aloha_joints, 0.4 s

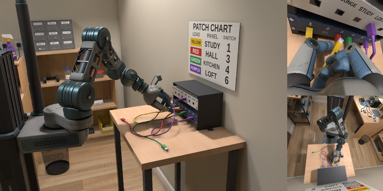R joints 56 -108 31 119 48 4 154, 594 29 913, 76 -23 -61, -39 -91 -13, 16, tips 0 -18 158, -15 0 129, 0 17 158, 23 0 97. Torso joints 563. Base. Camera 233 -1149 1372, 18 94 -30, 98 -20 -4
[0.975, -1.892, 0.540, 2.075, 0.839, 0.066, 2.687, 0.10, 0.000, -0.018, 0.158, -0.015, 0.000, 0.129, 0.000, 0.017, 0.158, 0.023, 0.000, 0.097, 0.563, 0.000, 0.000, 0.000]

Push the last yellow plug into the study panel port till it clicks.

[0.975, -1.889, 0.541, 2.074, 0.836, 0.063, 2.685, 0.00, 0.000, -0.012, 0.158, -0.018, 0.000, 0.127, 0.000, 0.012, 0.157, 0.024, 0.000, 0.098, 0.562, 0.000, 0.000, 0.000]
